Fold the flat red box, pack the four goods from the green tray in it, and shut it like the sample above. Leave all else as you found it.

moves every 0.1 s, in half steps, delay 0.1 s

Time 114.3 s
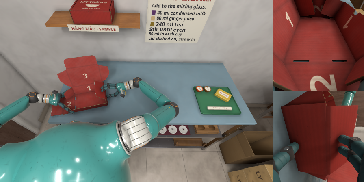C554 R448695382406527480474404494074t500454645i512544646m488545646e549669336 L391704371590541517519499402126t500591637i512411639m488417643e315660293

Lt500487507i500509505
hold
hold
Rt500505501i500499501
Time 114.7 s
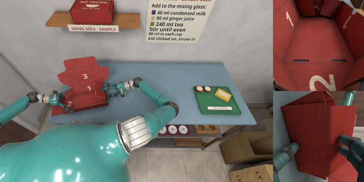C554 R448695382406527480474404494074t500454645i512544646m488545646e549669336 L391704371590541517519499402126t500589638i512413640m488417643e315660293

hold
hold
hold
hold
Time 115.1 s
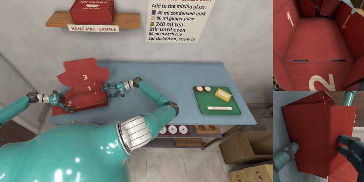C554 R448695382406527480474404494074t500454645i512544647m488545646e549669335 L391704371590541517519499402126t500588638i512414641m488417643e315660293

Ri500500501
hold
Rt500506500
hold
Ri500500499
Lt500503498i500500501
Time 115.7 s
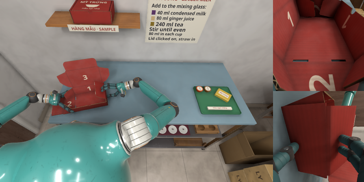C554 R448695382406527480474404494074t500454645i512545647m488545646e549669335 L391704371590541517519499402126t500588639i512414641m488417643e315660293

Lt500507495i500500501
Ri500499500 Lt500508493i500501500
Lt500507493
Lt500505495
